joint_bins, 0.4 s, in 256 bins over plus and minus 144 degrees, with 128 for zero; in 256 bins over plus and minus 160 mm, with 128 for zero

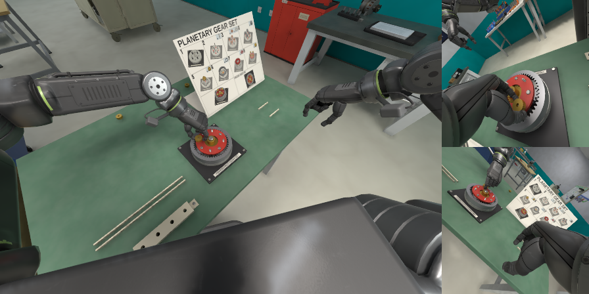R joints 124 106 -103 133 101 -74 -6, 352 -341 182, 1 0 -100, 82 58 1, 25, tips 12 13 105, 12 66 106, 5 36 62, -9 33 55, -18 33 50. L joints 99 28 -107 100 126 -52 -56, 430 -7 81, 1 2 -100, 38 93 2, 14, tips 13 -20 105, 13 -57 105, 6 -37 53, -9 -35 47, -18 -35 43. Torso joints 649. Base. Head -13 57. Camera 121 -16 486, 53 -12 -84, -22 -98 0

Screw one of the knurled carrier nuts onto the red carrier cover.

128 128 128 128 128 128 128 80 128 128 128 128 128 128 128 128 128 128 128 128 128 128 128 147 121 106 139 108 155 179 50 128 129 128 128 127 128 128 128 128 128 128 128 128 128 128 128 128 128 128 128 128
